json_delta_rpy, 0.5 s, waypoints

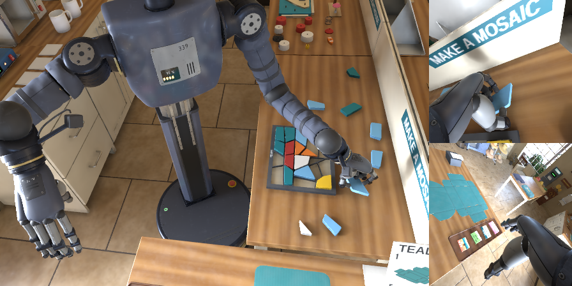R 481 -336 406, 0 0 -100, 100 0 0, 96, tips 15 -12 123, 21 106 124, 4 106 125, -13 107 122, -28 104 102. L 481 417 35, 16 -4 -99, -27 -96 0, 21, tips 17 -21 107, 17 -71 108, 6 -44 63, -10 -41 57, -22 -41 51. Base. Camera 882 -132 978, -62 17 -76, 36 93 -9

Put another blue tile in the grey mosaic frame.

{"right": {"position": {"x": 0.4, "y": -0.3, "z": -0.2}}, "left": {"position": {"x": -150.4, "y": -13.9, "z": -1.4}, "rotation": {"roll": -2.6, "pitch": 3.2, "yaw": -17.9}, "grip": 0.07, "thumb": {"thumb_x": 0.2, "thumb_y": -5.8, "thumb_z": -1.7}, "index": {"index_x": 1.0, "index_y": 6.7, "index_z": -2.0}, "middle": {"middle_x": 0.0, "middle_y": -0.4, "middle_z": -0.7}, "ring": {"ring_x": -0.6, "ring_y": -0.4, "ring_z": -0.4}, "little": {"little_x": 0.5, "little_y": 0.5, "little_z": 0.3}}, "base": {"forward": 0.2, "left": 0.0, "turn_left": 0.0}}
